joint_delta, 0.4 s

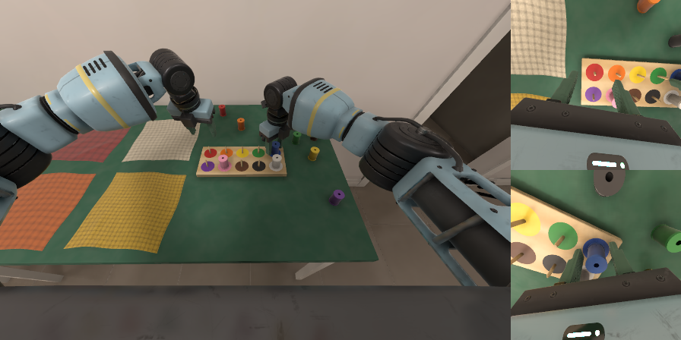R joints 109 5 -82 47 78 -88 3, 648 -69 37, 1 0 -100, 63 -78 1, 46. L joints 115 30 -83 81 76 -84 42, 641 171 120, 26 -3 -97, -15 -99 0, 61. Torso joints 384. Base. Head 0 52. Camera 198 0 480, 62 0 -79, 0 -100 0

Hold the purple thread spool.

R520506513515505473507500 B500500500
